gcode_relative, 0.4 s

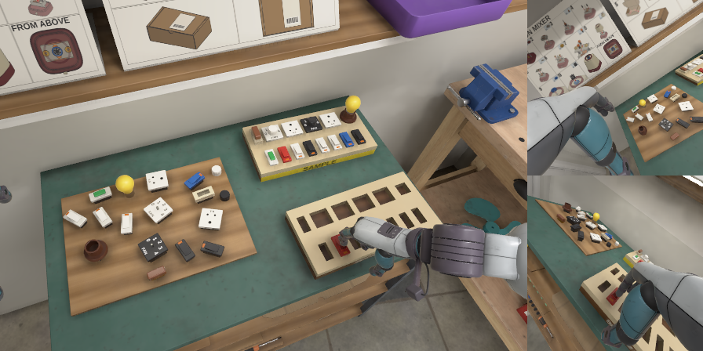R 523 -272 74, 3 2 -100, 93 37 4, 47, tips 21 12 153, 20 104 155, 8 55 92. L 608 330 412, 0 0 -100, -100 0 0, 119, tips 22 14 152, 30 -130 154, 6 -130 154. Base. Camera 311 92 862, 52 -24 -82, -35 -94 5

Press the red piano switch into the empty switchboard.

T1 G91 G1 X4.8 Y9.7 Z21.6 A0.0 B0.0 C0.0 S62.7
T1 M100 (thumb) 0.0 -6.1 0.0
T1 M100 (index) 1.0 10.2 -1.0
